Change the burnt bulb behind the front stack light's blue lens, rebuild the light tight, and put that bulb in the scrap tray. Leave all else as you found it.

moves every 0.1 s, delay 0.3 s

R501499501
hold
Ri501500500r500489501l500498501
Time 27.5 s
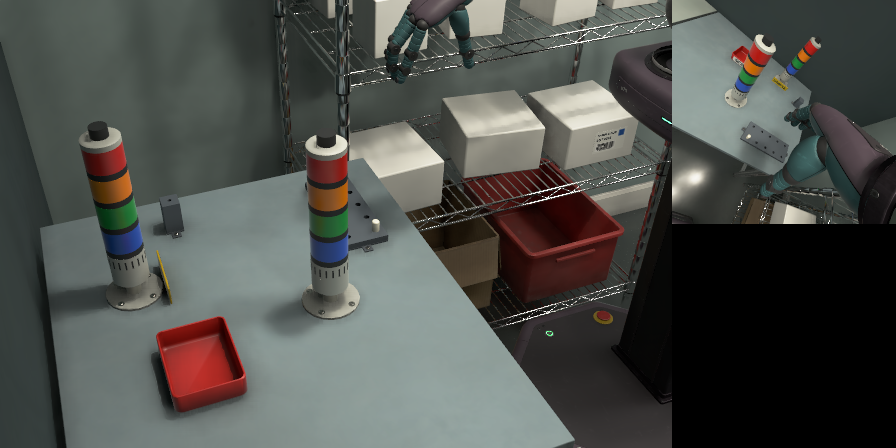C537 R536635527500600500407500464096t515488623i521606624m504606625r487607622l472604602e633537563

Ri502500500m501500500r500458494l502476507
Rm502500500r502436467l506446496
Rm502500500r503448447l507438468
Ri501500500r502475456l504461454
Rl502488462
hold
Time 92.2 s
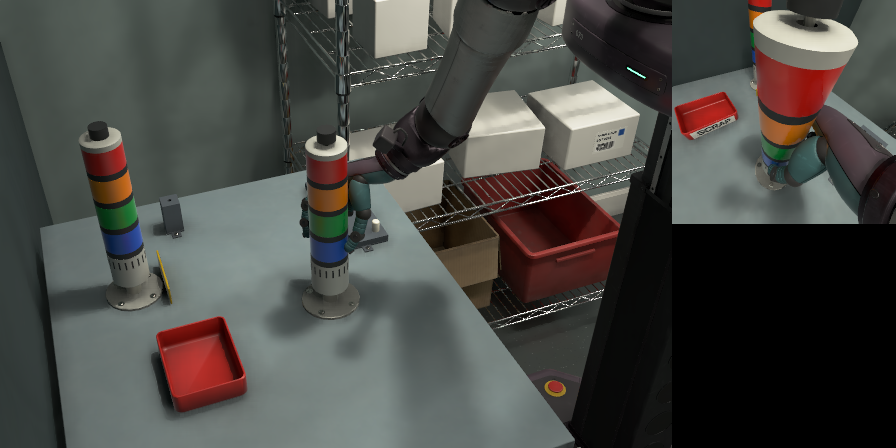C537 R497677477474588461416500555051t515513624i524580625m506579625r490540566l478539559e545562436

Rt504541487i498476495m499479494r500500497
Rt504541486r500500497l501500498
R500499501r500500497l500500498
R500495501t504537489i497479496m500482495l500500498
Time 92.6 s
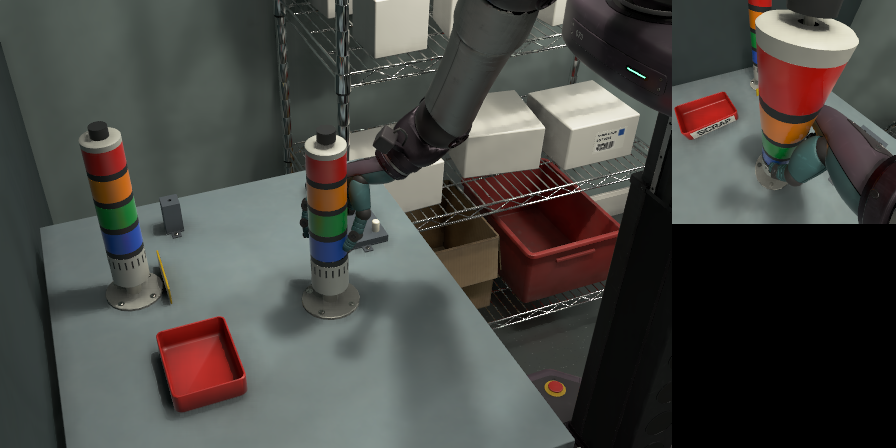C537 R497677477474588461416500555048t515517624i524580625m506579625r490540563l479540556e545562436

R500490501t503532492i497482497m501485497r500501497l500500498
R500486501501500500500t503527494i498485498m501488498l500501498
R501485501t502522495i499487498m501490498r500501498l500501498
R501488501t502518497i499489499m500491498r500501498
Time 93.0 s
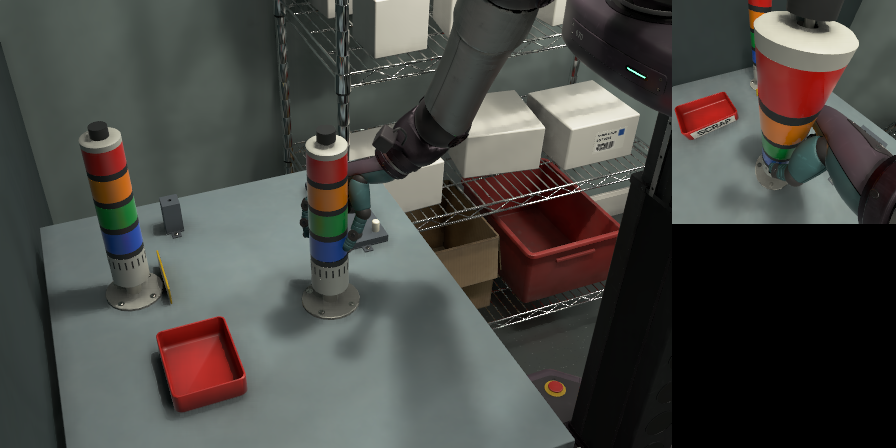C537 R497677477474588461416500555048t514516624i524579625m505579625r490540560l479540554e545561436

Rt502516498i499490499m500492499l500501499
R501496502t502520497i498488499m500490498r500501499l500501499
Rt503526494i498486498m500488497r499502499
Rt504531492i498484497m500486496
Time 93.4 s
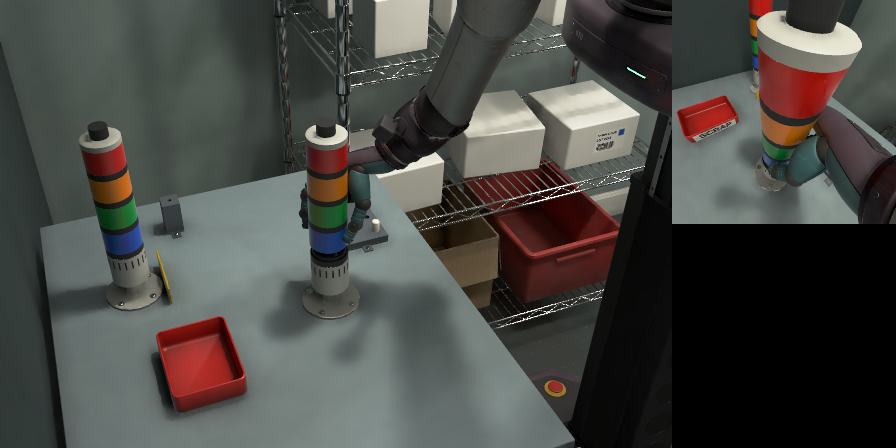C537 R497673477474589462417500555049t514515624i524579625m506579625r490541557l478541552e546557436

Rt504532492i498483497
Rt504532492m500485496
hold
R500496501t503530493i498484497m500486497
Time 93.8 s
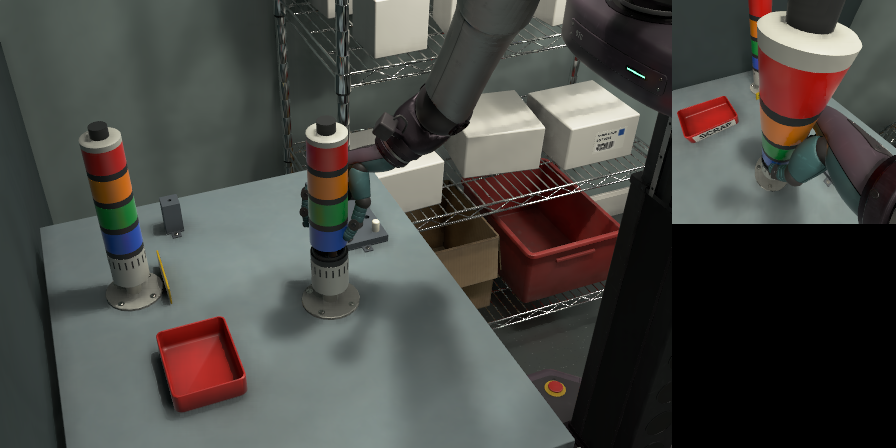C537 R497672478474589461416500555048t514515624i524579626m506579625r490543556l478542551e546556436

R500493500t503528493i498485497m500488497
R500486500499500499500t503526494i498486497
R501479500t503525495i498487498m500489498
R501469502e507468505
R501461502e511461506
R502457499m500489497e516456506
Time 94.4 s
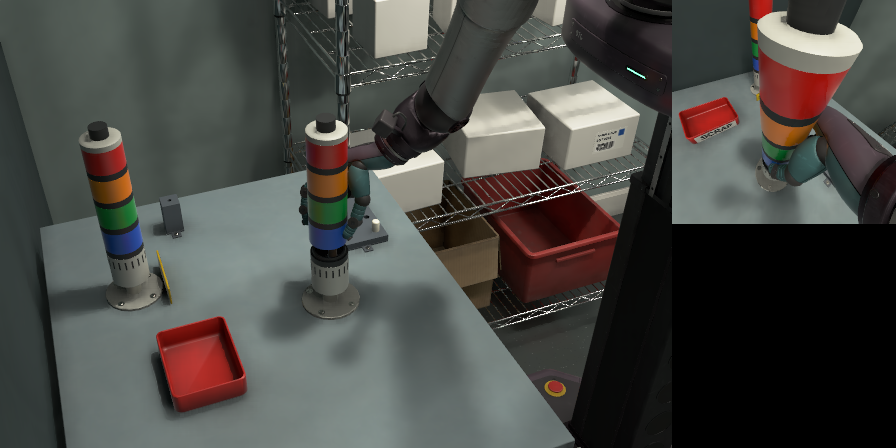C537 R497671477474589461416500555048t514515624i524579625m506579625r490543556l478542551e546554436

R503457494e520455507
R507465486e526462500
R511475476t503527494i499485498m500488497e531471492
R515486464t503529493i499484497m500487497e538483481
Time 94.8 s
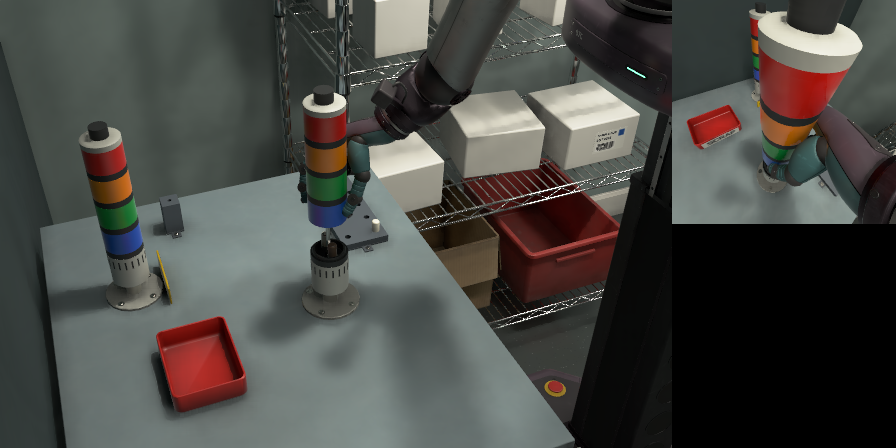C537 R497659477475589461417501555048t514515624i524579625m506579625r490543556l478542551e549542438

R519494453e546492473
R522499444e554498469
R525501439e560502469
R525503440e563506470
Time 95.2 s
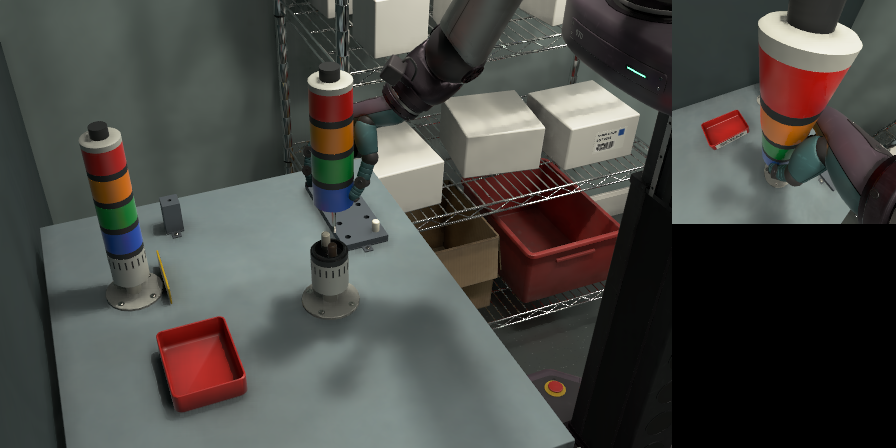C537 R500650470475589461417501555048t514515624i524579626m506579625r490543556l478542551e559531436

R524504443
R521510453t503528494m501488497
R516517462
R511529475
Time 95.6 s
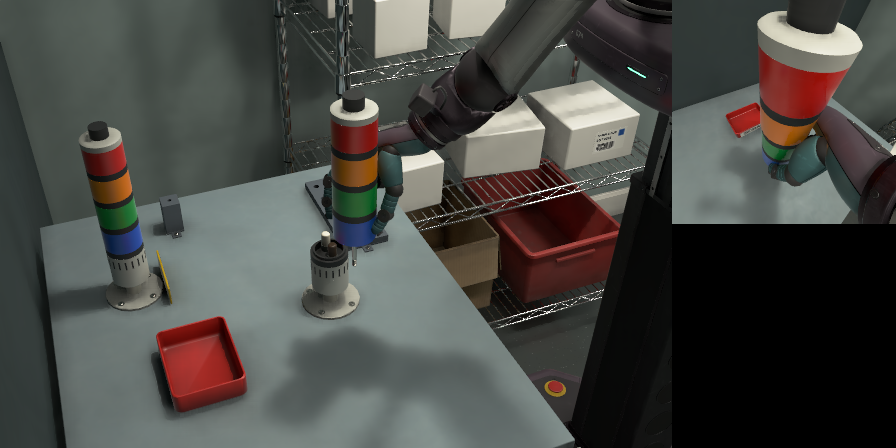C537 R507650450475589461416501555048t514515624i524579625m506579625r490543556l478542551e578531426

R506541485t503527494i498486498
R504552494e500555482
R502560499t503525495i498487498m500489498e495563484
R501559501e495563488
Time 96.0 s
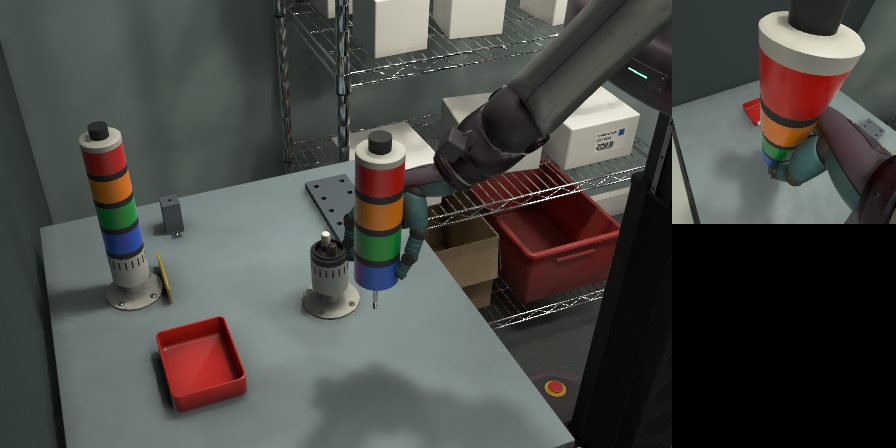C537 R513656436475589461416501555048t514515624i525579625m506579625r490543556l478542551e592538419

R501555502e496557492
R501547502m500489497
R502541502
R501537502
